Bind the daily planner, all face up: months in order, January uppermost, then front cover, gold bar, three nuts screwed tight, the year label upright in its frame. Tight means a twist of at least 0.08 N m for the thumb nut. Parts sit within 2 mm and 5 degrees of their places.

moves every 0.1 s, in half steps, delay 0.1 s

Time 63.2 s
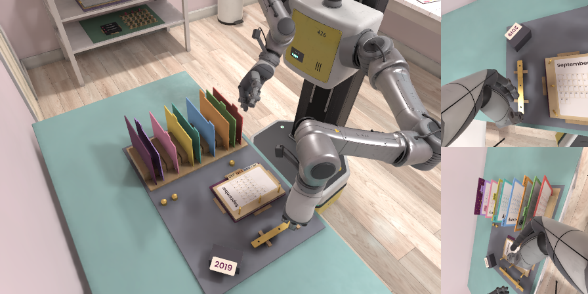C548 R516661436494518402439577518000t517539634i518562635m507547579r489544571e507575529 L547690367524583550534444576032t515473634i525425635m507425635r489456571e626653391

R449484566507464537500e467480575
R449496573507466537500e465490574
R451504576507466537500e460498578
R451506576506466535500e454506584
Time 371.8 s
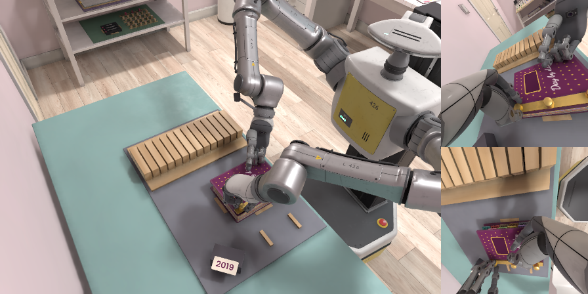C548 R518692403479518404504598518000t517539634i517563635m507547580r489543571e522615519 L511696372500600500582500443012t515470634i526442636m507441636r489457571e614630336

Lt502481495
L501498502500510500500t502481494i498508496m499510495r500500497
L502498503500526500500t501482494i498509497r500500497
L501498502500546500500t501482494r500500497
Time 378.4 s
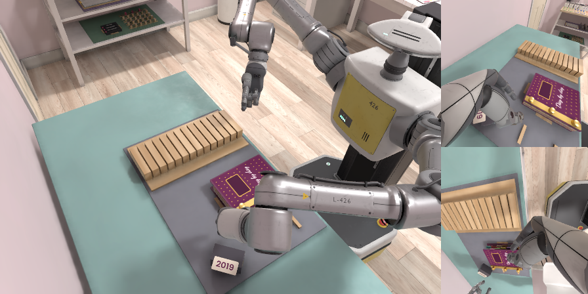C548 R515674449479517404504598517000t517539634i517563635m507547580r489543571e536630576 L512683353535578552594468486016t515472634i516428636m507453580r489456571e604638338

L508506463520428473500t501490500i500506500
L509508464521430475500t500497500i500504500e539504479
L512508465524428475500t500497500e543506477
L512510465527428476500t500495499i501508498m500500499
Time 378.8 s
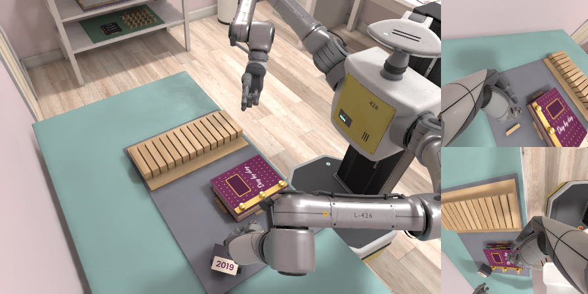C548 R515674449479517404504598517000t517539634i517563635m507547580r489543571e536630576 L513684346514562577582449527003t516464634i517436636m507453580r489456571e613637333

L512510465527428476500t500499500i500501500m500499500
L513510466530430476500t500500501i500499500m500499500
L512510469531430478500t500501500m500500501
L513512471534430478500e539498489
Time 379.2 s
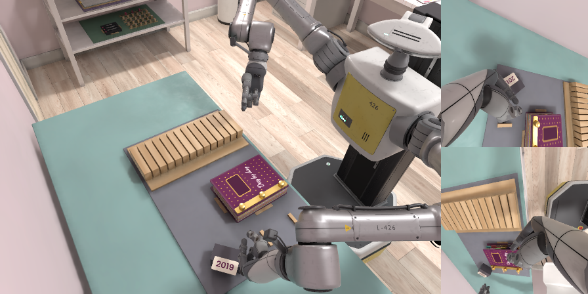C548 R515674449479517404504598517000t517539634i517563635m507547580r489543571e536631576 L514686339479544587550428548000t516462635i517438635m507452580r489456571e623636330

L512512472535430480500m500501500e536496492
L512512472536432482500e530488498
L511510475538432480500e529490499
L511512475540432481500e527498496
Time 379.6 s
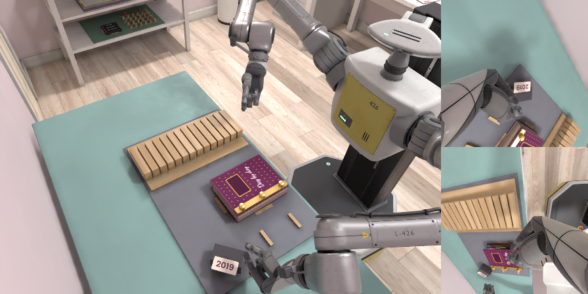C548 R515674449479517404504598517000t517539634i517563635m507547580r489543571e536630576 L514688333442528576513411543000t517461634i517438635m507453581r489456571e632634329

L510514476542434483500e523496498
L509516479537442486500e517502496
L507522485529452489500e509504496
L506534491521468492500e500506497
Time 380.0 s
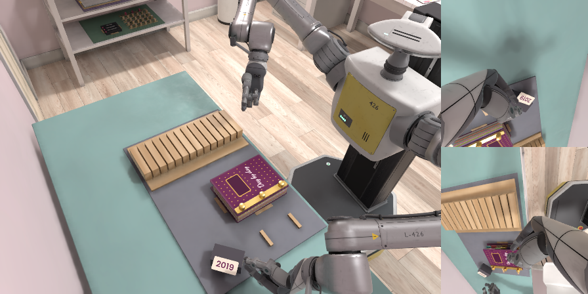C548 R515674449479517404504598517000t517539634i517563635m507547580r489543571e536630576 L515691326415518550488402516000t517461634i517438635m507453581r489456571e638633328

L502540496512484496500
L502538499
L503528500
L504516502
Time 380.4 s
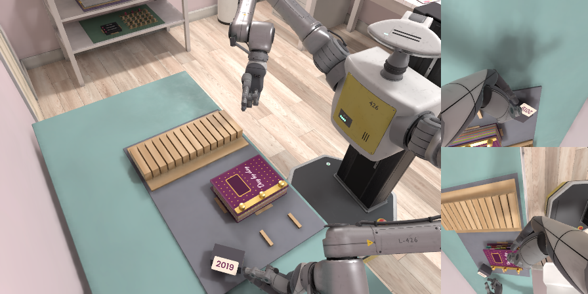C548 R515674449479518404504598517000t517539634i517563635m507547580r489543571e536630576 L515699325411517542484401507000t517461634i517438635m507453581r489456571e638635327

L501504502
hold
L501498502
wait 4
L501498502
L500498503
hold
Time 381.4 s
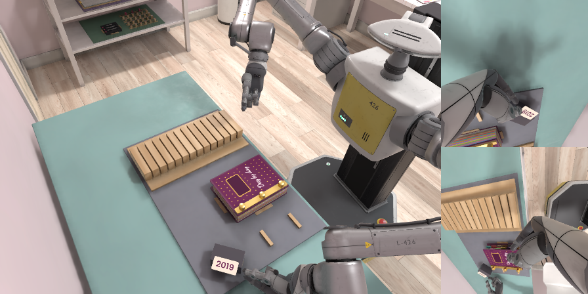C548 R515674449479517404504598517000t517539634i517563635m507547580r489543571e536630576 L515701325411517542484401507000t517461634i517438635m507453581r489456571e637636327

hold
hold
L497498502
L489498505
L481500508
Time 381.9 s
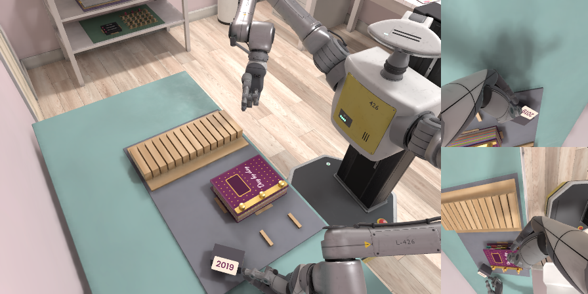C548 R515674449479517404504598517000t517539634i517563635m507547580r489543571e536630576 L514701325411517542484401507000t517461634i517438635m507453581r489456571e637636327

L477502509
L480500510
L481498511
L486498508
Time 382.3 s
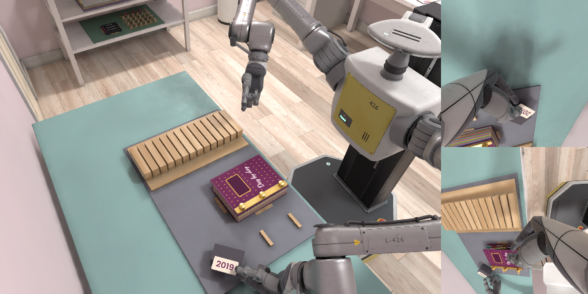C548 R515674449479517404504598517000t517539634i517563635m507547580r489543571e536630576 L510701327411517542484401507000t517461634i517438635m507453581r489456571e632636327

L492498506
hold
hold
hold
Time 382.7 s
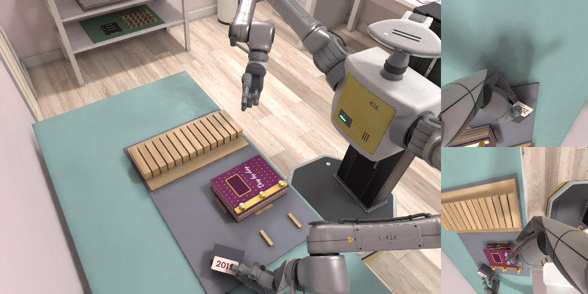C548 R515674449479517404504598517000t517539634i517563635m507547580r489543571e536630576 L507701328411517542484401507000t517461634i517438635m507453581r489456571e630636328

Lt500498500i500503500
Lt500496500i500504500
Li501505500
Lt501497501i501505500
L501498502t500497500i500503500
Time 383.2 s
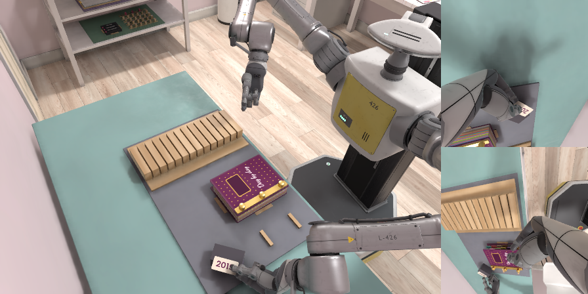C548 R515674449479517404504598517000t517539634i517563635m507547580r489543571e536630576 L507701328411517542484401507000t517458634i517441636m507453580r489456571e630636328

Lt501496500i500500499
Lt501490496i502513495m500500499r500500499
Lt503475488i506529486m500500497r500500497
L501496502499500496500t505460475i509541473m500500496
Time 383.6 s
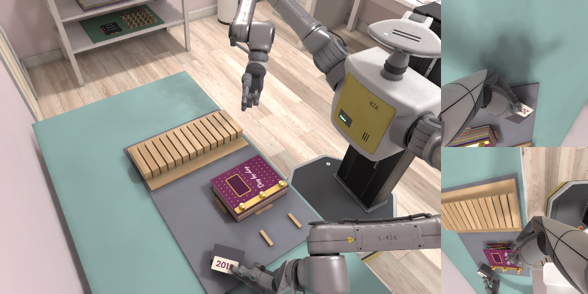C548 R515674449479517404504598517000t517539634i517563635m507547580r489543571e536630576 L507702328411517542484401507000t517456635i518444636m507453580r489456571e630636328

L501494502499500491500t506457473i509541471r500500497
L501494502497500485500t506457473i510542471m500500497r500500497
L500492500495500479500t506459475m500500497r500500497
L498490501493500476500t506460475m500500497r500500497
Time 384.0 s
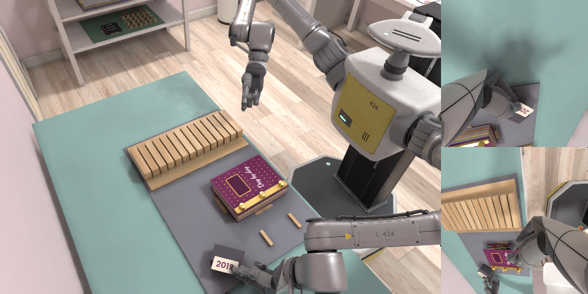C548 R515674449479517404504598517000t517539634i517563635m507547580r489543571e536630576 L507701328412523542478403508000t518454633i518445635m507453576r489456567e628634329

L498490501491500474500t506460475m500500497r500499497
L498490501493500473500t506460475m500500497r500499497
L497490502493498473500t506460475m500500497r500499497e449480529
L497490502493500473500t505460475m500500497e449482532
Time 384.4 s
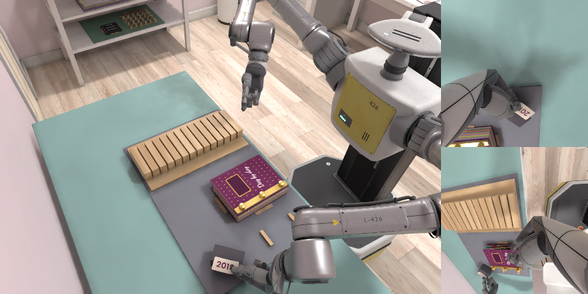C548 R515674449479517404504598517000t517539634i517563635m507547580r489543571e536630576 L507700328418541540461409513000t518454633i518445635m507453572r489455563e621630334

L497490502493500473500t505460475i510544470m500499497r500499498
L497490502493500473500t505460475r499498499
L495490503491500474500t505460475m500499499
L495490503493500476500t505460475
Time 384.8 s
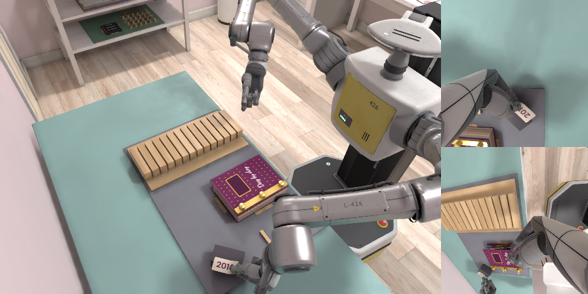C548 R515674449479517404504598517000t517539634i517563635m507547580r489543571e536630576 L507699328428558537443419517000t518454633i518445635m507452568r489454560e611627340

L495490503494500475500t505460476
L495490503494500475500t505460476
L493490505494500475500t505460476
L493488505493500476500t505460476
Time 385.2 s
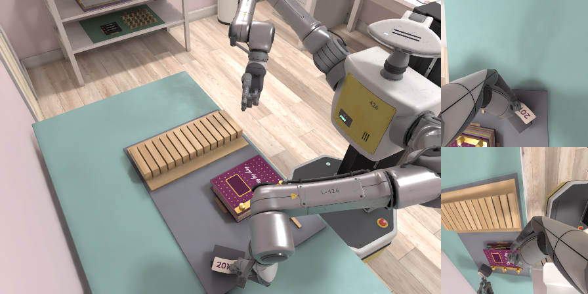C548 R515674449479517404504598517000t517539634i517563635m507547580r489543571e536630576 L506698328440573534430432521000t518453633i518444636m507452568r488453560e601627346

L495488503494500477500t505461476
L495490503494500482500t505461476
L497492502497500490500t505461476
L497492502t505461476
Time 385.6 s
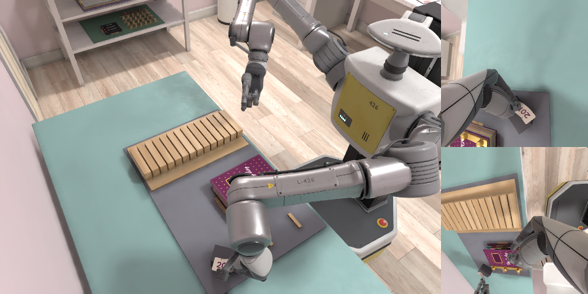C548 R515674449479517404504598517000t517539634i517563635m507547580r489543571e536630576 L505696328453583530419446524000t518453633i518444636m507452568r488453560e590630353

L498492501t505461476
L500492500t505461476
L498494501t505461476
L497492502t505461476
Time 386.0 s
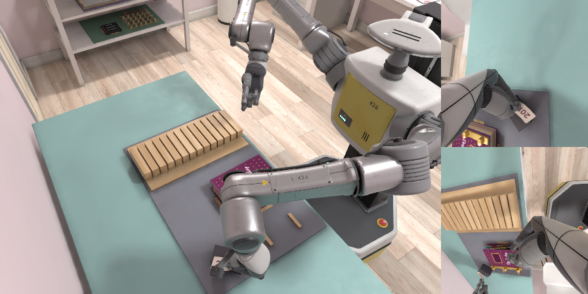C548 R515674449479517404504598517000t517539634i517563635m507547580r489543571e536630576 L504694329454584530419447524000t518453633i518444636m507452568r488453560e588631354

L497492502t505461476
L497492502t505461476
L498492501t505461476
L498490501t505461476
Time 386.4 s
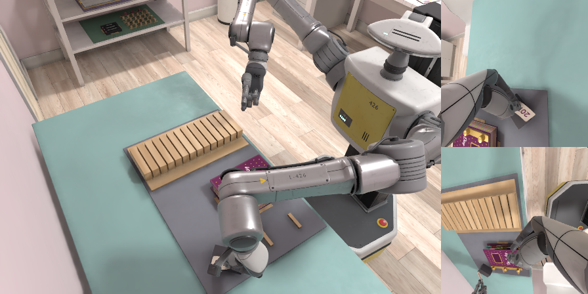C548 R515674449479517404504598517000t517539634i517563635m507547580r489543571e536630576 L503693329454584530419447524000t518453633i518444636m507452568r488453560e587631355

L497488502t505461476
L497482502500502503500t505461476
L501474502501500509500t505461476
L506470501504500512500t505461476
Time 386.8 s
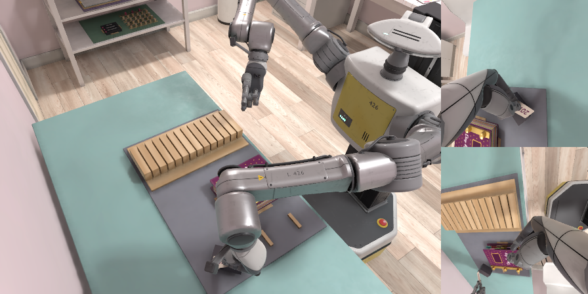C548 R515674449479517404504598517000t517539634i517563635m507547580r489543571e536630576 L502691329454583530419446524000t518453633i518444636m507452568r488453560e585632357

L506472498504500512500t505461476e513486498
L504482499503500508500t505461476e506492501
L503490500t505461476
Lt505461476
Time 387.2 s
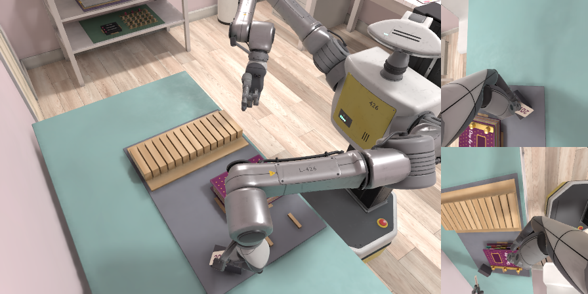C548 R515674449479517404504598517000t517539634i517563635m507547580r489543571e536630576 L502685329448579532423440523000t518453633i518444636m507452568r488453560e590628355

Lt505461476
Lt505461476
Lt505461476
Lt505461476i510545469
Lt505461476
Lt505461476
L504500499t505461476
Lt505461476
Lt505461476
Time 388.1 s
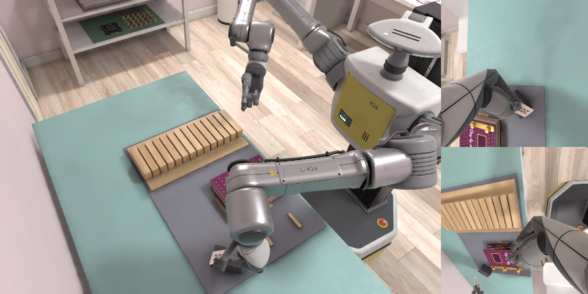C548 R515674449479517404504598517000t517539634i517563635m507547580r489543571e536630576 L502685329448579532423440523000t518453633i518444636m507452568r488453560e590627355

L503498500t505461476
Lt505461476
L503498500500502500500t505461477
L503496505500510503500t505461477
L504496512500524503500t505461477
L503492522501544504500t505461477
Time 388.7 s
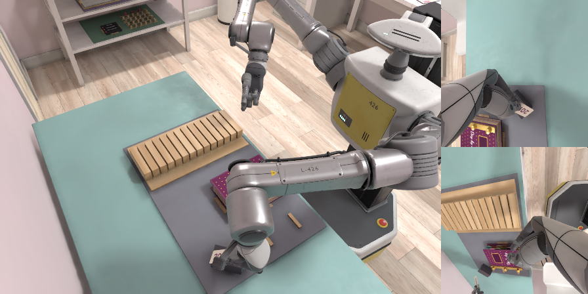C548 R515674449479517404504598517000t517539634i517563635m507547580r489543571e536630576 L502685330449578535425439527000t518453633i518444636m507452568r488453560e590627355

L503490532502562506500t505461477
L502488538503574508500t505461477
L502488540503578508500t505461477e492508503
L501488543503578508500t505461477e487508507
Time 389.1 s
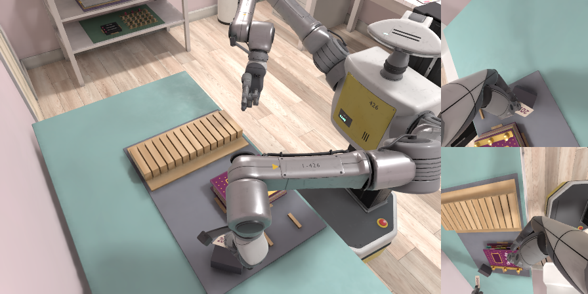C548 R515674449479517404504598517000t517539634i517563635m507547580r489543571e536630576 L503683338467576556448436556000t518453633i518444636m507452568r488453560e592628353

L501488546501580509500t505461477e489508505
L503490545503580510500t505461477e488510501
L501490546503578510500t505461477e485510503
L501490546503578510500t505461477e481508508
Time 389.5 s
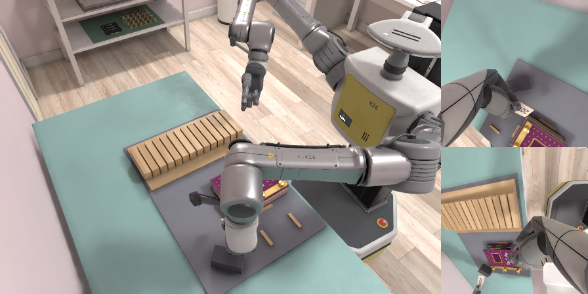C548 R515674449479517404504598517000t517539634i517563635m507547580r489543571e536630576 L504681348500574567492433574000t518453633i518444636m507452568r488453560e591628354

L499490547501580509500t505461477
L502490550501580509500t505461477
L502490550501578512500t505461477
L503490549501578512500t505461477e487504509
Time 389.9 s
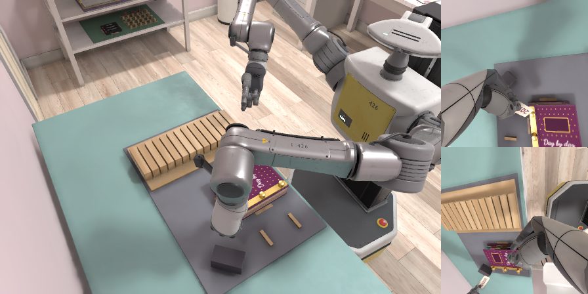C548 R515674449479517404504598517000t517539634i517563635m507547580r489543571e536630576 L505679358533575558538434564000t518453633i518444636m507452568r488453560e588629356

L504492551500580510500t505461477e487502512
L504492554500580510500t505462476e488502511
L505494555500578510500t505462476e491502509
L507494551498578511500t505462477e493502507
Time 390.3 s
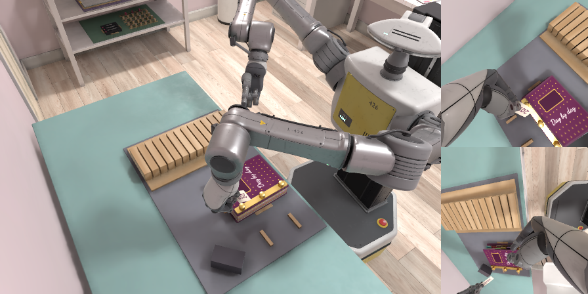C548 R515674449479517404504598517000t517539634i517563635m507547580r489543571e536630576 L506678368554578531572438531000t518453633i518444636m507452568r488453560e587629357

L507494551497578512500t505462477e495502506
L510494555497580512500t505462477e495502503
L511494553497578512500t505462477e498502501
L513494552495578511500t505462477e500502500
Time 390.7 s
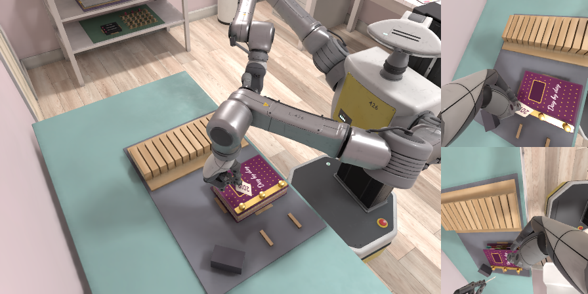C548 R515674449479517404504598517000t517539634i517563635m507547580r489543571e536630576 L508677378555584495582445486000t518453633i518444636m507452568r488453560e586628358

L514496551494578512500t505462477e499502498
L514498551494578512500t505462477e500502497
L516500550492576513500t505462477e502504496
L514504544494568512500t505462477e503508493
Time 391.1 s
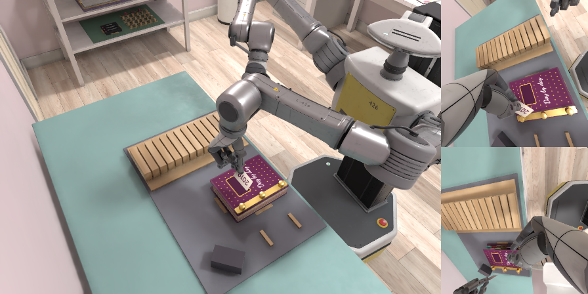C548 R515674449479517404504598517000t517539634i517563635m507547580r489543571e536630576 L509677388534586463566450444000t518453633i518444636m507452568r488453560e587628358

L513512535494556509500t505462477e499512491
L508526521497536507500t505462477e497516490
L506536508500516503500t505462477i511546468
L504530502500504500500t505462477
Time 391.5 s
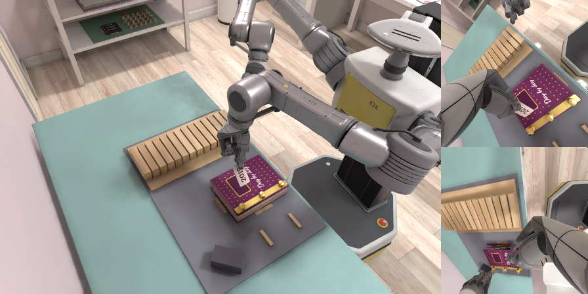C548 R515674449479517404504598517000t517539634i517563635m507547580r489543571e536630576 L510681394513586451546451426000t518453633i518444636m507452568r488453560e588629356

L503518500t505462477
L503508500t505462477
Lt505462477
Lt505462477
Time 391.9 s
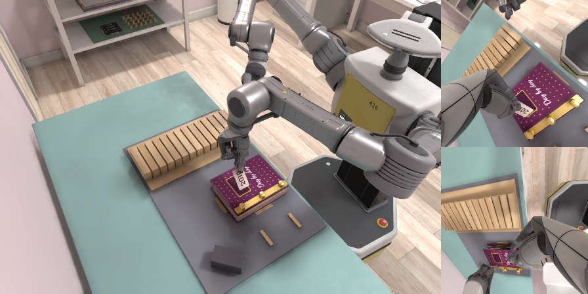C548 R515674449479517404504598517000t517539634i517563635m507547580r489543571e536630576 L510685394513586451545451426000t518453633i518444636m507452568r488453560e587631355

Lt505462477
Lt503470485i508537479
Lt501489496i503513495
Lt500501500i500499500
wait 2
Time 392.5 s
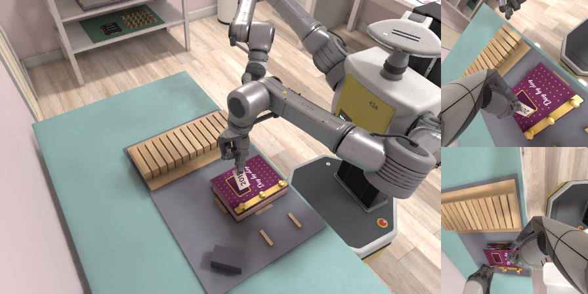C548 R515674449479517404504598517000t517539634i517563635m507547580r489543571e536630576 L510685394513586451545451426000t518454634i519443636m507452568r488453560e588631355

Lt500500499i499500500
Lt500502499i500498499
Lt500503499i500496499
Lt499504500
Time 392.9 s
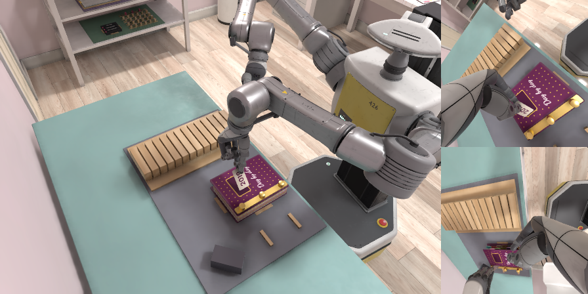C548 R515674449479517404504598517000t517539634i517563635m507547580r489543571e536630576 L510685394513586451545451426000t518456633i518442636m507452568r488453560e588631355

Lt500501501i499496500
hold
hold
hold
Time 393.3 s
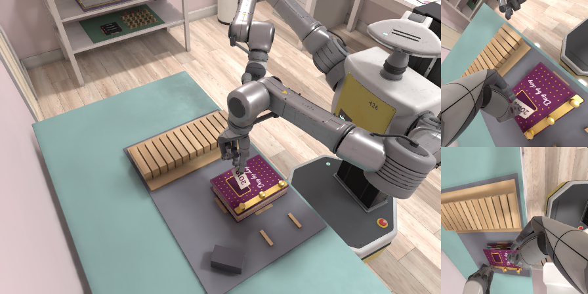C548 R515674449479517404504598517000t517539634i517563635m507547580r489543571e536630576 L510685394513586451545451426000t517459633i517437635m507452568r488453560e588631355

hold
Li500501500
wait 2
Li500501501
hold
